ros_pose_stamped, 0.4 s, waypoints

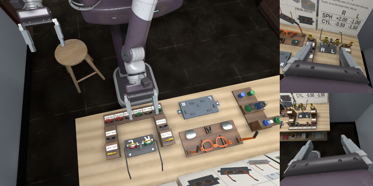R 216 -362 322, 68 0 -73, 11 -99 10, 94. L 524 -67 215, 80 -2 -60, -2 -100 0, 90. Base. Camera 673 -118 782, -38 9 -92, 23 97 0
right_pose: {position: {x: 0.2155, y: -0.3618, z: 0.3225}, orientation: {x: 0.928, y: 0.069, z: 0.365, w: 0.029}}
right_gripper: {position: 0.0940}
left_pose: {position: {x: 0.5239, y: -0.0669, z: 0.2151}, orientation: {x: 0.894, y: -0.010, z: 0.449, w: 0.004}}
left_gripper: {position: 0.0897}
base: {forward: 0.0000, left: 0.0000, turn_left: 0.000}

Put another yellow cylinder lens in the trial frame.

right_pose: {position: {x: 0.2163, y: -0.3615, z: 0.3225}, orientation: {x: 0.928, y: 0.069, z: 0.365, w: 0.030}}
left_pose: {position: {x: 0.5108, y: -0.0669, z: 0.2240}, orientation: {x: 0.897, y: -0.009, z: 0.442, w: 0.001}}
left_gripper: {position: 0.0937}
